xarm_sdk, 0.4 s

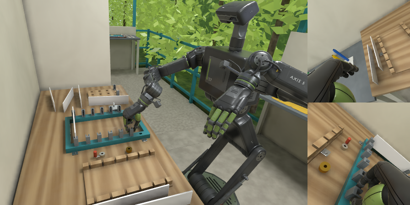R 531 -25 897, 4 0 -100, 100 -2 4, 6, tips 16 32 125, 16 61 126, 6 45 64, -10 42 58, -22 41 52. L 349 339 1106, 0 0 -100, -97 -25 0, 96, tips 15 12 123, 21 -106 124, 4 -106 125, -13 -107 122, -28 -104 102. Base. Camera 768 747 1434, -37 -82 -43, -92 38 7
right.set_servo_cartesian([531.5, -25.0, 896.5, 177.9, -0.2, 89.1])
right.set_gripper_position(54)
right.move_thumb(15.7, 31.7, 124.6)
right.move_index(15.7, 60.6, 126.0)
right.move_middle(6.5, 44.9, 64.3)
right.move_ring(-9.9, 41.8, 57.8)
right.move_little(-21.9, 41.3, 52.1)
left.set_servo_cartesian([348.8, 338.9, 1106.0, 179.8, 0.0, -75.5])
left.set_gripper_position(850)
left.move_thumb(15.0, 12.0, 123.1)
left.move_index(21.1, -105.6, 124.2)
left.move_middle(4.0, -106.2, 125.3)
left.move_ring(-12.6, -106.9, 121.5)
left.move_little(-28.1, -104.4, 102.2)
base.move(0.0, 0.0, 0.0)

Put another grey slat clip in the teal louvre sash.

right.set_servo_cartesian([531.3, -25.0, 896.1, 178.0, -0.2, 89.1])
right.set_gripper_position(162)
right.move_thumb(15.5, 23.6, 124.7)
right.move_index(15.3, 70.4, 125.3)
right.move_middle(6.5, 44.4, 67.8)
right.move_ring(-9.9, 41.3, 60.8)
right.move_little(-22.0, 40.8, 55.1)
left.set_servo_cartesian([348.9, 339.1, 1106.0, 179.8, 0.0, -75.5])
base.move(0.2, -0.1, 0.0)
